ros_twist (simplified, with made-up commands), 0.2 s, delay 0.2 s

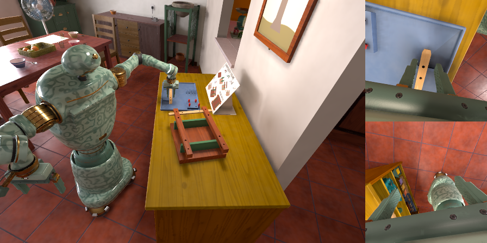R 387 -425 230, 0 0 -100, -86 -51 0, 110. L 327 543 85, 0 0 -100, -87 -50 0, 35. Base. Camera 937 -518 851, -32 70 -64, 88 47 6

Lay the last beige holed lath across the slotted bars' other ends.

right_twist: {linear: {x: 0.000, y: 0.000, z: 0.000}, angular: {x: 0.00, y: 0.00, z: 0.00}}
right_gripper: {position: 0.110}
left_twist: {linear: {x: 0.000, y: 0.000, z: 0.000}, angular: {x: 0.00, y: 0.00, z: 0.00}}
left_gripper: {position: 0.035}
cmd_vel: {linear: {x: 0.000, y: 0.000}, angular: {z: 0.00}}
